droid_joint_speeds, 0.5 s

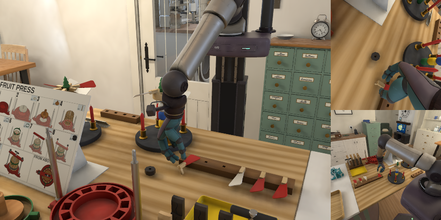R joints -8 79 -29 62 32 51 90, 638 -60 51, 15 50 -85, -36 -78 -52, 26, tips 15 26 124, 24 67 125, 6 67 125, -10 40 66, -21 39 59. Torso joints 841. Base. Camera 1442 183 537, -88 -31 -36, -32 95 -3

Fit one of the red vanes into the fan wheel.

[-0.01, 0.08, 0.01, -0.07, 0.01, -0.02, 0.04, 0.73, 0.000, 0.000, 0.000, 0.000, 0.000, 0.000, 0.000, 0.000, 0.000, 0.000, 0.000, 0.000, 0.000, 0.000, 0.000, 0.000, 0.000, 0.000, 0.000]
